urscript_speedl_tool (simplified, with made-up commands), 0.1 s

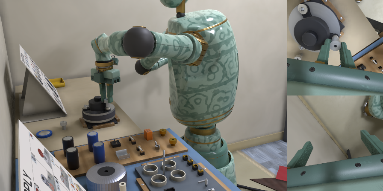R 232 576 1899, 2 100 1, 0 1 -100, 110. L -156 400 1144, 0 100 0, 81 0 -59, 23. Base. Camera 1328, -1 32 95, 100 3 0

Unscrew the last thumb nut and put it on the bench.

right: speedl(in_tool([0.000, 0.000, 0.000, 0.00, 0.00, 0.00]), a=5)
right: rq_move(0)
left: speedl(in_tool([0.000, 0.000, 0.000, 0.00, 0.00, 0.00]), a=5)
left: rq_move(179)
set_base([0.000, 0.000, 0.00])
